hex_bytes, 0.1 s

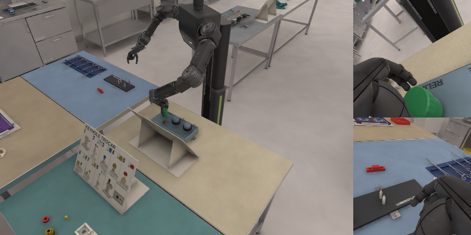R -360 933 1782, -4 88 -47, -100 0 9, 32, tips 13 8 104, 13 70 105, 5 37 62, -8 34 55, -18 33 50. L -102 1055 1332, 0 100 -1, -36 -1 -93, 54, tips 13 -6 105, 20 -72 105, 5 -72 105, -8 -34 50, -18 -34 45. Base. Camera 1154, -1 64 76, 100 2 0

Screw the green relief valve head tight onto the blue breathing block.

8008008008008008009958008008008008008008008008008008008008008008008008008008067FF59D57A7F37EF800800800800800800800800800800800800800800800800
